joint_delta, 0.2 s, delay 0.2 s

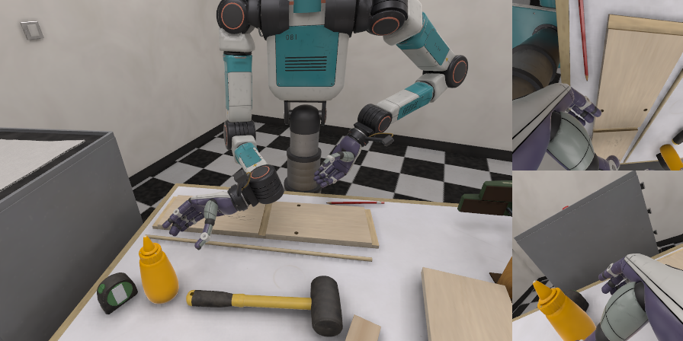R joints 6 4 -26 94 -65 -92 159, 492 -238 114, 83 -37 -42, -41 -91 0, 83, tips 15 -6 122, 19 101 120, 4 85 122, -13 91 121, -28 94 102. L joints -44 45 -25 140 -164 31 3, 199 71 117, 69 -72 -9, 19 6 98, 61, tips 15 -10 122, 21 -86 123, 4 -86 123, -13 -86 120, -27 -87 105. Torso joints 434. Camera 933 46 555, -84 -20 -50, -20 98 -5

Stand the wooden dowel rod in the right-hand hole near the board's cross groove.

R500500500500500500500483t500496500i497502499m503455470r504441459l509440473 L500500500500500500500501t500500500i499500500m500500500r500501499l500500500
